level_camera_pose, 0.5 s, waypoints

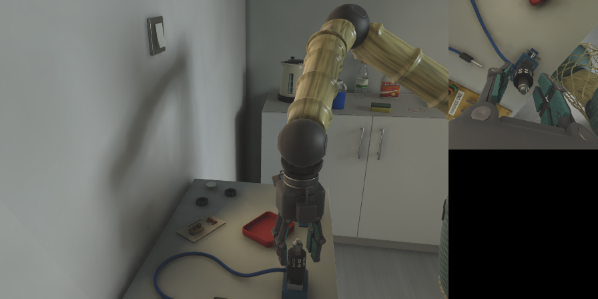R 134 483 620, 1 100 0, 99 -1 12, 53. Camera 1391, -1 39 92, 100 3 0
R533621405501600500599499512053

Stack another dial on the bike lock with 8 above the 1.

R523607422500600500600500506053
